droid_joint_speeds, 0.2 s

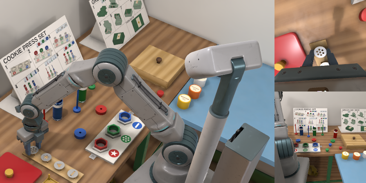R joints -26 41 1 99 -1 40 31, 535 240 31, 0 0 -100, -6 -100 0, 38. Torso joints 532. Base. Camera -344 1019 1367, 39 -65 -65, -78 -61 13

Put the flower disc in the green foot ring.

[0.00, -0.04, 0.00, 0.00, 0.00, 0.05, 0.00, 0.72, 0.000, 0.000, 0.000, 0.00]
